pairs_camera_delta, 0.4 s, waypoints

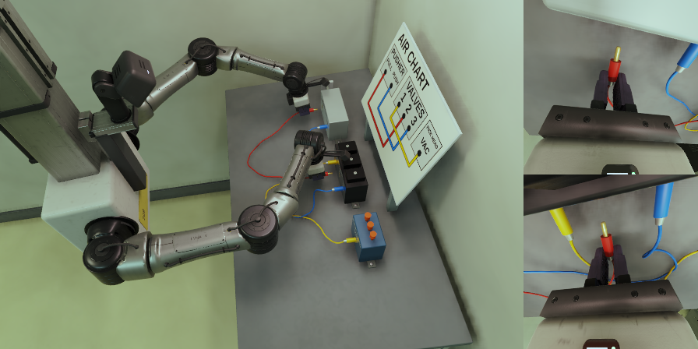R 186 -1 1307, 26 54 80, 9 81 -58, 12. L 161 -245 1482, 26 54 80, 10 81 -58, 12. Base. Camera 1141, -12 -57 -81

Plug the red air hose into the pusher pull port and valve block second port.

R: position x=+18 y=+4 z=-2 grip=-12 | L: position x=+18 y=-10 z=+8 grip=-12 | base forward=+0 left=+0 turn_left=+0.0
